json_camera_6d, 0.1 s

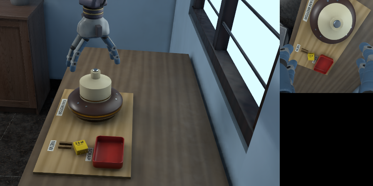R -148 -101 1020, -7 85 53, 88 -19 43, 126, tips 18 -74 147, 18 74 147, -18 74 147, -18 -74 147. Camera 1523, 7 -85 -53
{"arm": {"position": [-0.148, -0.101, 1.020], "rotation": [-0.468, -0.493, 0.733, 0.881, -0.194, 0.432], "gripper": 0.126, "thumb": [0.018, -0.074, 0.147], "index": [0.018, 0.074, 0.147], "middle": [-0.018, 0.074, 0.147], "ring": [-0.018, -0.074, 0.147]}}

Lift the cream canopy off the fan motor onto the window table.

{"arm": {"position": [-0.150, -0.111, 1.057], "rotation": [-0.164, -0.535, 0.829, 0.984, -0.030, 0.175], "gripper": 0.126, "thumb": [0.018, -0.074, 0.147], "index": [0.018, 0.074, 0.147], "middle": [-0.018, 0.074, 0.147], "ring": [-0.018, -0.074, 0.147]}}
